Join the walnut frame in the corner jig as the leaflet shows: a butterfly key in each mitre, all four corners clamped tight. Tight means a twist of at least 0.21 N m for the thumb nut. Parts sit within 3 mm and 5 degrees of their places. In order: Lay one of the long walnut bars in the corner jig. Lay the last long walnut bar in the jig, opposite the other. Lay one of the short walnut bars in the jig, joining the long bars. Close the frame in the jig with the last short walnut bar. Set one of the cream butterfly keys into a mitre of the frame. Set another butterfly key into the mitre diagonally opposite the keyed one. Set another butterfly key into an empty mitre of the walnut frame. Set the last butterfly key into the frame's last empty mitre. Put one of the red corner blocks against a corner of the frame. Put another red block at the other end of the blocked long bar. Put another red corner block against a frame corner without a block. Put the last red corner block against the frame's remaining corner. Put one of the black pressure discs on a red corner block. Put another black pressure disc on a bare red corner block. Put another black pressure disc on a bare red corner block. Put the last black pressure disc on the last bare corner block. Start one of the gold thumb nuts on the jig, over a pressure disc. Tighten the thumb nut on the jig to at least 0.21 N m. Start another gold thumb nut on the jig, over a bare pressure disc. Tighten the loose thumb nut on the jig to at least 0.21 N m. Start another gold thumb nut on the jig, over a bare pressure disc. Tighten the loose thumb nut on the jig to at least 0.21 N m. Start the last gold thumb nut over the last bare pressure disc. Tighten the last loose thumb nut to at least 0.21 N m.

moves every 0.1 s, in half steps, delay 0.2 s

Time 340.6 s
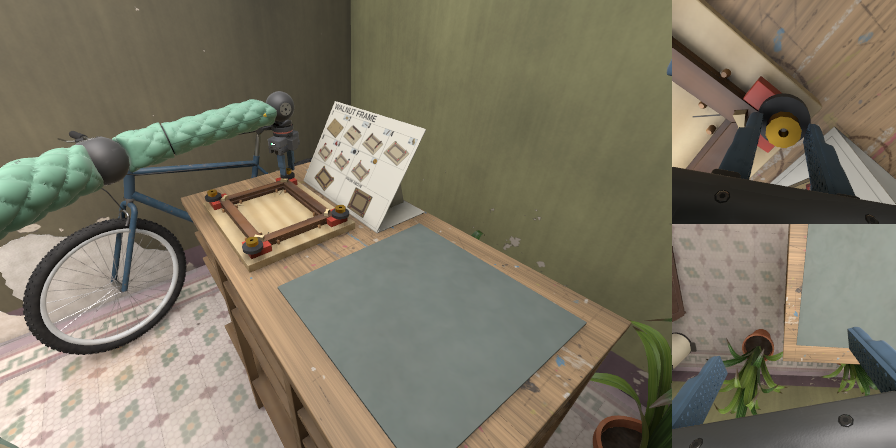C533 R581514312500600500423500564110e577513197 L456616511500600500527500596038e354572434

L499496498500482500500
L499496498500538500500e519488501
L499496498500582500500e515472502
L498496499500606500500
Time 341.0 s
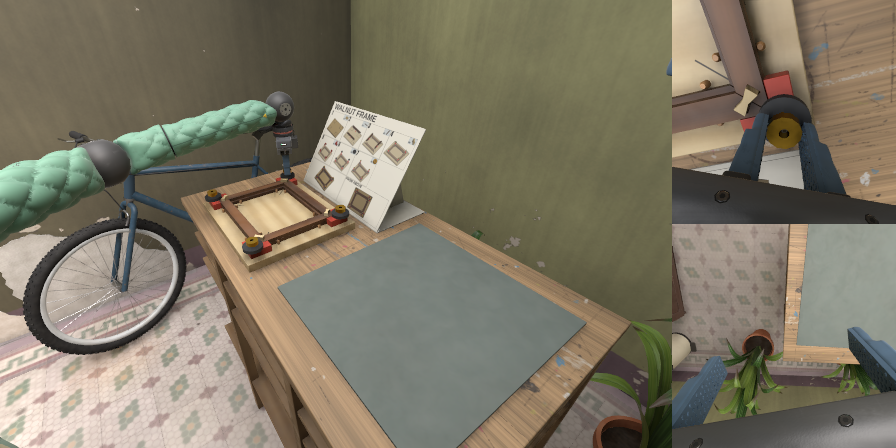C533 R581514312500600500423500564110e577513197 L456616511500600500490500600029e354572434

L498496499500612500500
L498496499500610500500
L499496498500610500500
L499496498500612500500
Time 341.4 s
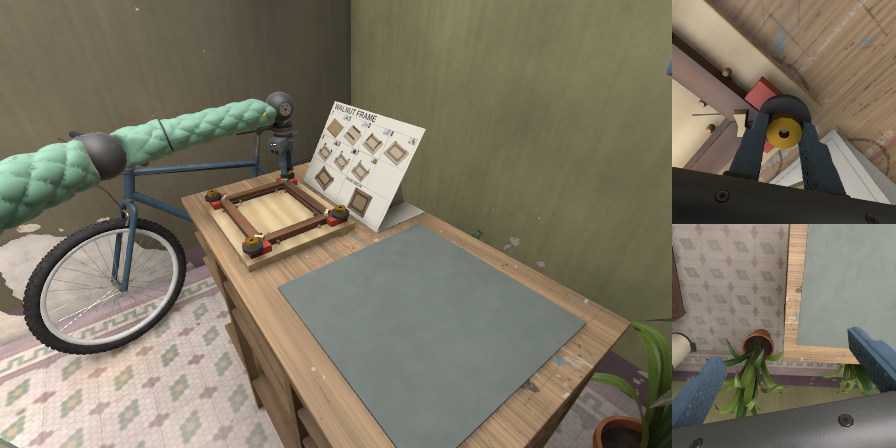C533 R581514312500600500423500564110e577513197 L456616511500600500561500579029e353568435

L499496498500612500500
L500496500500612500500
L500496500500610500500
L500496500500610500500e521490500
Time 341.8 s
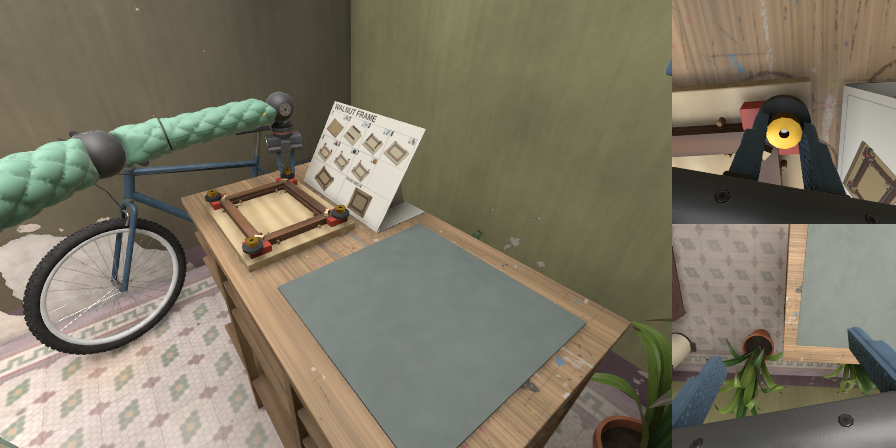C533 R581514312500600500423500564110e577513197 L456616511500600500600500509029e353567435

L500496500499612498500
L500496500499612498500
L500496500502610499500
L500496500502610499500
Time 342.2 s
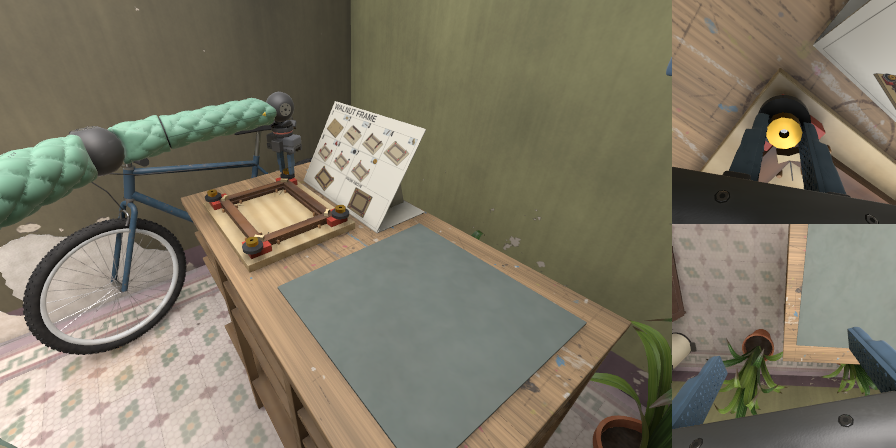C533 R581514312500600500423500564110e577513198 L455616511500600499575500434029e353565435

L499496498499610498500
L499496498499612498500
L499496498500612500500
L499496498500610500500
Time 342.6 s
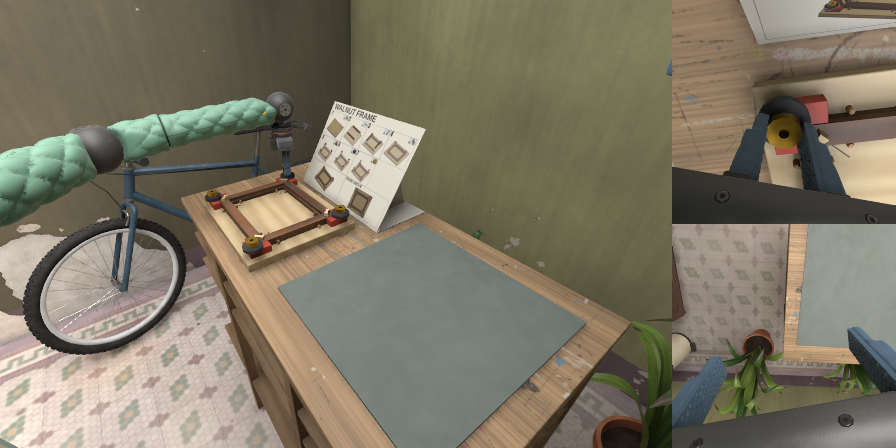C533 R581514312500600500423500564110e577513197 L455616511500600500504500400028e353565435

L501496498499612498500
L501496498499612498500
L499496498500612500500
L499496498500610500500
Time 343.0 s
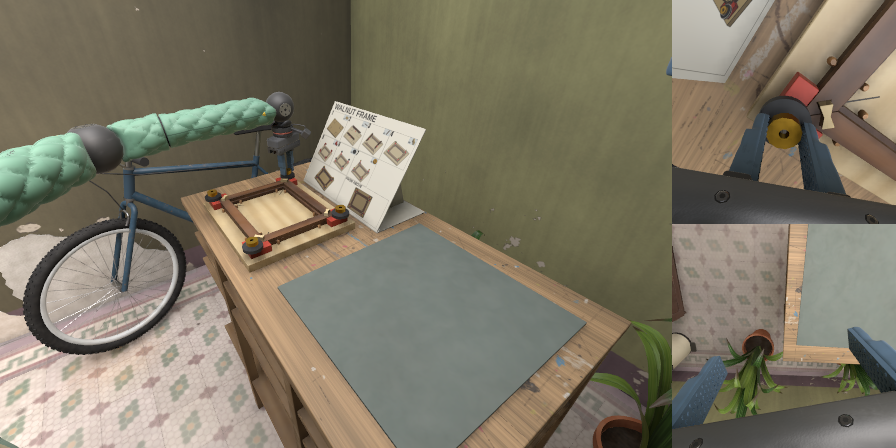C533 R581514312500600500423500564110e577513197 L455616511500600500429500429028e353564435

L499496498500612500500
L499496498500612500500
L499496498500610500500
L499496498500592500515
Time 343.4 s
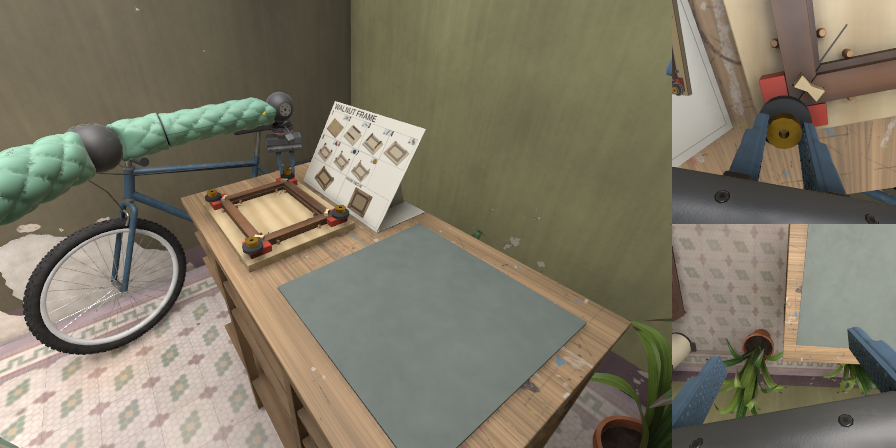C533 R581514312500600500423500564110e577513197 L456616511500600500400500504028e353563435

L499496498500544500509
L499496498500486500500
L499496498500434500500
L498498499500402500500
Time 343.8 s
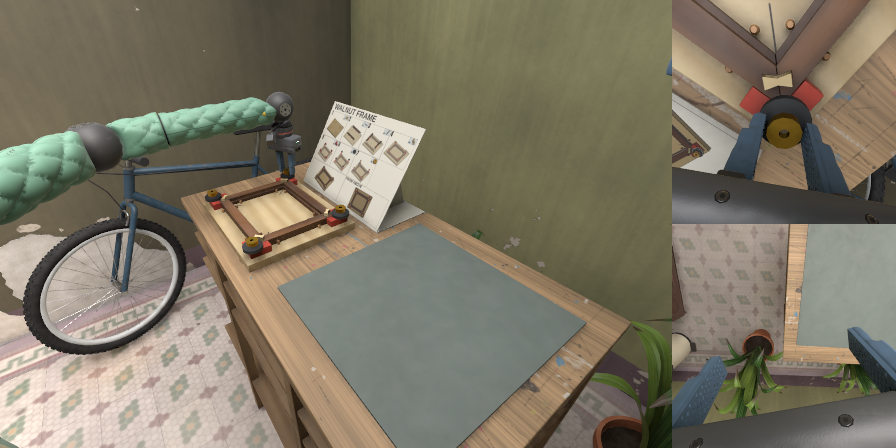C533 R581514312500600500423500564110e576513197 L456616511500600500413500549042e353563435

L498498499500388500500e523504500
L498498499500390500500
L498496499500390500500
L497498497500388500500
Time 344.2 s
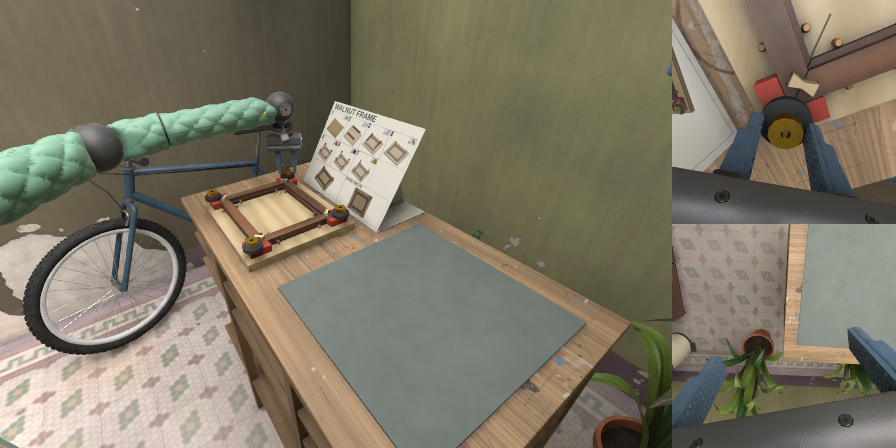C533 R581514312500600500423500564110e577513197 L456616511500600500402500482037e353563435

L498498499502390499500
L498496499502388499500
L498496499500388500500
L499496498500386500500
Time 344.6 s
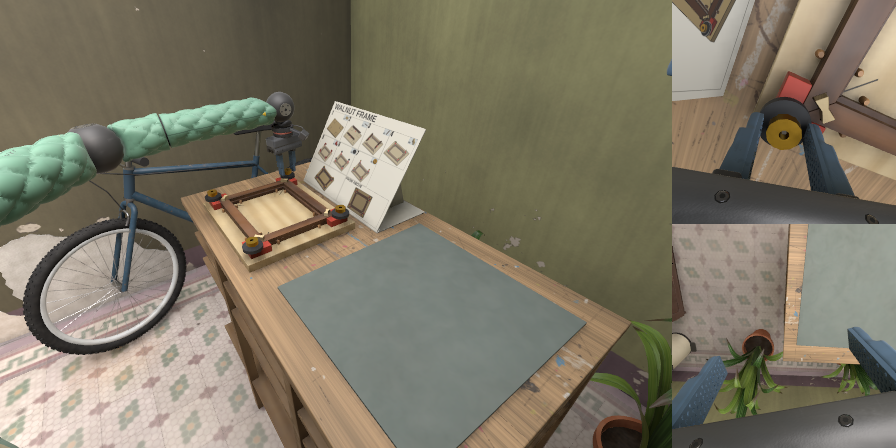C533 R581514312500600500423500564110e577513197 L456616511500600500445500416037e353564435

L499498498500390500500
L498498499500390500500
L498498499500390500500
L498496499500388500500e523506500
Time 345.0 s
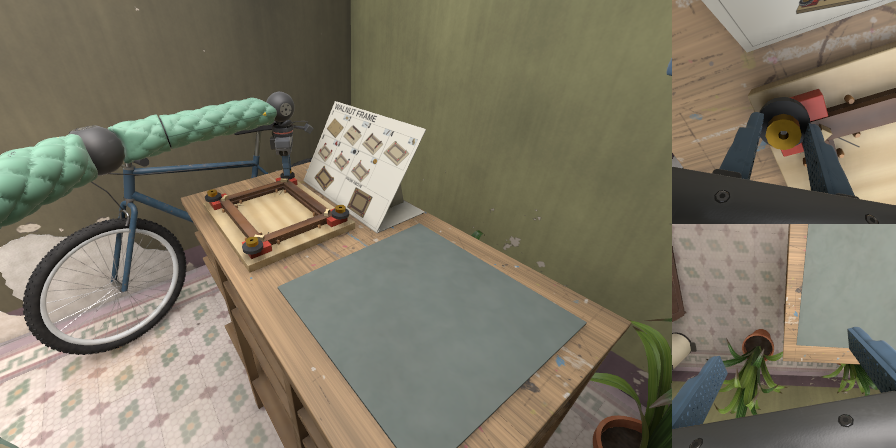C533 R581514312500600500423500564110e577513197 L456616511500600500524500403037e353566435

L498496499502390499500
L498496499502390499500
L497498497500390500500
L498498499500390500500
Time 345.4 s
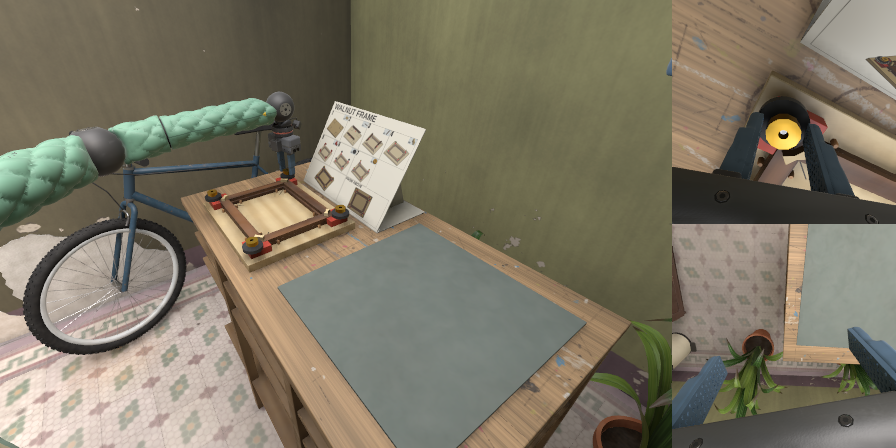C533 R581514312500600500423500564110e577513197 L456616511500600500588500452037e353566435

L499498498500390500500
L499496498500390500500
L498496499500390500500
L498498499500388500500e523506500
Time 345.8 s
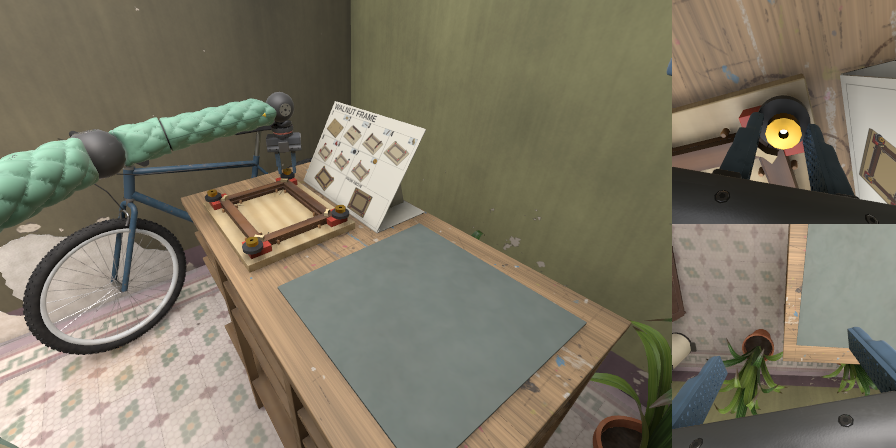C533 R581514312500600500423500564110e577513197 L456616511500600500595500530037e353568435

L498498499500388500500
L498496499500386500500
L498498499500388500500
L499498498500392500500
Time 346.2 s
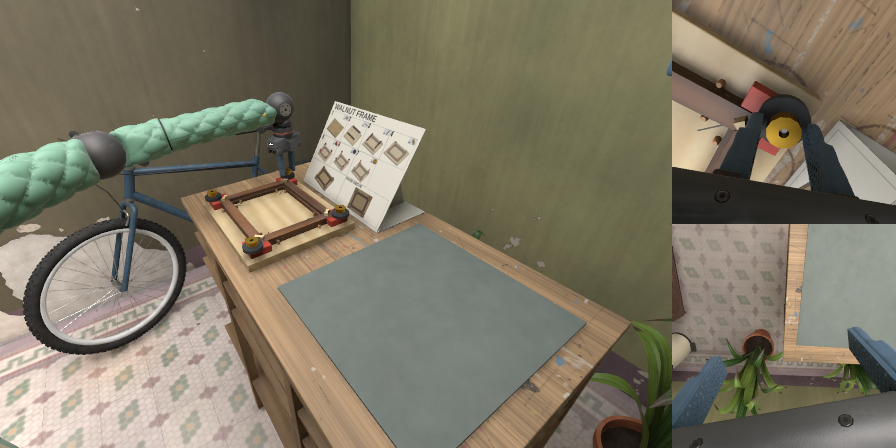C533 R581514312500600500423500564110e576513197 L456616511500600500543500590037e353569435

L499496498500426500500
L498496499500470500500
hold
hold
